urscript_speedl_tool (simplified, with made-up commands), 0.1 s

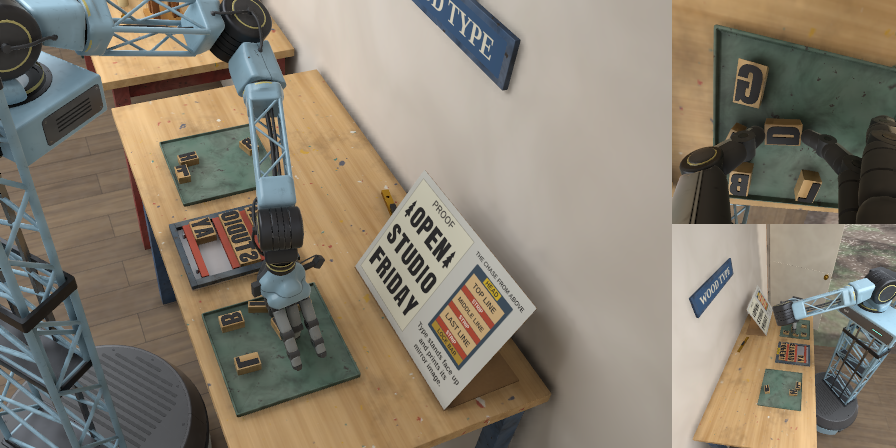R -49 1242 942, 2 100 -3, 52 -4 -86, 48, tips 0 -38 176, 30 116 165, 0 33 178, -30 120 161. Base. Camera 2139, 4 71 71, 100 -5 0

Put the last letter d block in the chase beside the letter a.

speedl(in_tool([0.001, 0.001, -0.009, 0.00, 0.00, 0.00]), a=5)
rq_move(180)
set_thumb([0.000, 0.010, 0.002])
set_index([0.000, 0.000, 0.000])
set_middle([0.000, 0.000, 0.000])
set_ring([0.000, 0.000, 0.000])
set_base([0.000, 0.000, 0.00])
